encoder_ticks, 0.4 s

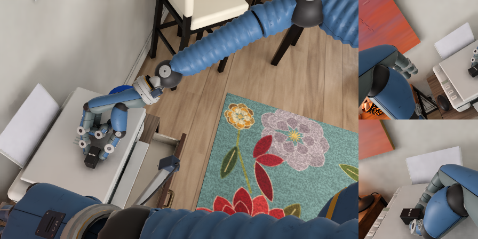R joints 82 32 66 69 -15 -7 -12, 871 -74 895, 0 77 -64, 100 0 0, 9, tips 27 50 197, 29 98 200, 11 70 118, -18 65 105. L joints 145 -12 1 100 18 -8 -6, 770 166 1112, 0 0 -100, -100 0 0, 154, tips 26 17 196, 37 -167 198, 7 -168 200, -22 -169 194. Torso joints 325. Camera 612 220 1701, 6 -51 -86, -95 -29 11
2980,2410,2802,2834,1874,1970,1909,9,27,50,197,29,98,200,11,70,118,-18,65,105,3697,1911,2062,3183,2255,1960,1977,154,26,17,196,37,-167,198,7,-168,200,-22,-169,194,325

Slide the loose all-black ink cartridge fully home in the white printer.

2992,2412,2790,2848,1878,1982,1918,0,30,76,189,33,74,191,11,70,110,-18,65,97,3697,1911,2062,3183,2255,1960,1977,154,26,17,196,37,-167,198,7,-168,200,-22,-169,194,325
